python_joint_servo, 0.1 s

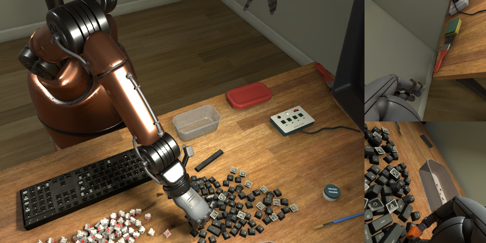R joints 12 39 -26 96 3 1 -5, 531 -453 47, -1 1 -100, 87 -49 -1, 3, tips 12 27 104, 13 49 105, 5 36 58, -9 34 51. L joints 4 29 -16 84 3 27 -23, 594 336 203, 0 0 -100, -100 0 0, 81, tips 13 10 103, 18 -89 104, 3 -89 105, -11 -90 102. Torso joints 19. Camera 580 -796 770, -16 66 -73, 97 24 0
right.servo_j([0.204, 0.688, -0.450, 1.668, 0.054, 0.016, -0.085])
right.gripper.move(0.003)
right.move_thumb(0.012, 0.027, 0.104)
right.move_index(0.013, 0.049, 0.105)
right.move_middle(0.005, 0.036, 0.058)
right.move_ring(-0.009, 0.034, 0.051)
left.servo_j([0.064, 0.507, -0.276, 1.469, 0.045, 0.466, -0.408])
left.gripper.move(0.081)
left.move_thumb(0.013, 0.010, 0.103)
left.move_index(0.018, -0.089, 0.104)
left.move_middle(0.003, -0.089, 0.105)
left.move_ring(-0.011, -0.090, 0.102)
torso.move(0.019)

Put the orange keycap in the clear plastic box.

right.servo_j([0.167, 0.658, -0.483, 1.670, 0.058, 0.051, -0.078])
right.gripper.move(0.000)
right.move_thumb(0.014, 0.038, 0.100)
right.move_index(0.015, 0.040, 0.102)
right.move_middle(0.005, 0.036, 0.055)
right.move_ring(-0.009, 0.034, 0.050)
